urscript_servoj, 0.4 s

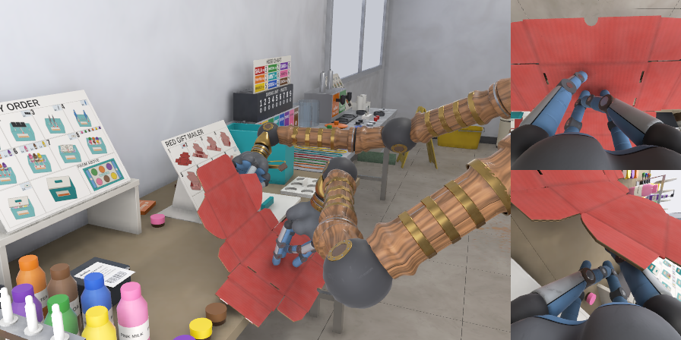R joints 24 59 -52 44 97 -80 -29, 884 -104 879, 4 82 -57, 82 30 49, 0, tips 0 27 161, 32 5 190, -1 36 190, -32 4 190. L joints 33 53 -94 110 28 -91 28, 664 10 790, 44 0 -90, -63 71 -31, 0, tips 0 -26 160, 32 -5 189, -1 -33 189, -30 -3 189. Torso joints 301. Base. Camera 265 1083 1377, 40 -87 -29, -91 -42 0
servoj([0.4193, 1.0334, -0.9015, 0.7752, 1.6895, -1.3979, -0.5148]) # right
rq_move(255) # right
set_thumb([0.000, 0.027, 0.161]) # right
set_index([0.032, 0.005, 0.190]) # right
set_middle([-0.001, 0.036, 0.190]) # right
set_ring([-0.032, 0.004, 0.190]) # right
servoj([0.5813, 0.9212, -1.6414, 1.9233, 0.4894, -1.5963, 0.4886]) # left
rq_move(255) # left
set_thumb([0.000, -0.026, 0.160]) # left
set_index([0.032, -0.005, 0.189]) # left
set_middle([-0.001, -0.033, 0.189]) # left
set_ring([-0.030, -0.003, 0.189]) # left
set_torso([0.301])
set_base([0.000, 0.000, 0.0000])

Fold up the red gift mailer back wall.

servoj([0.4222, 1.0322, -0.9024, 0.7818, 1.6872, -1.3954, -0.5109]) # right
set_thumb([0.000, 0.028, 0.160]) # right
set_index([0.033, 0.005, 0.189]) # right
set_middle([-0.001, 0.034, 0.189]) # right
servoj([0.4761, 0.9545, -1.4707, 1.7100, 0.8116, -1.6651, 0.3496]) # left
set_thumb([0.000, -0.028, 0.159]) # left
set_index([0.032, -0.006, 0.189]) # left
set_middle([0.000, -0.033, 0.190]) # left
set_ring([-0.034, -0.004, 0.190]) # left
set_base([0.000, 0.000, 0.0003])
